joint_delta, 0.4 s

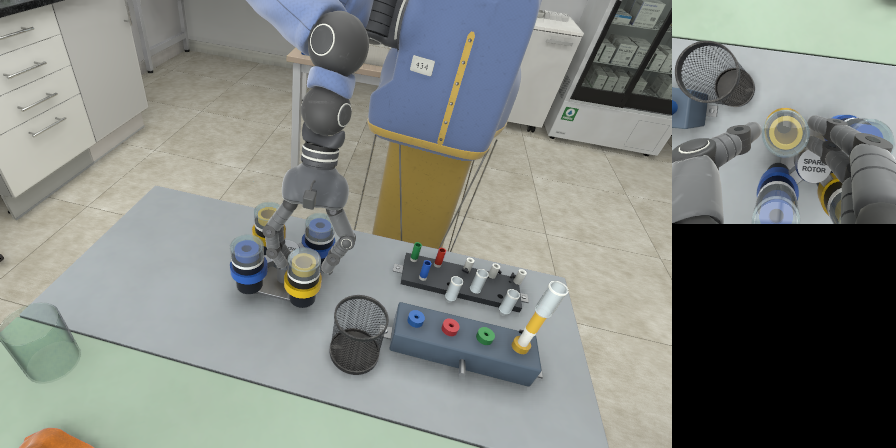R joints 117 26 -115 103 -66 5 -116, 840 -69 1021, 28 5 -96, 21 -98 1, 59, tips 0 -41 176, 15 40 178, -15 41 178. Torso joints 648. Base. Camera 1322 143 1549, -73 -25 -64, -39 92 9

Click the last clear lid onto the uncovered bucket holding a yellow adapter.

R536503517498473539497519t500491500i500510500m500510500 T499 B500500500
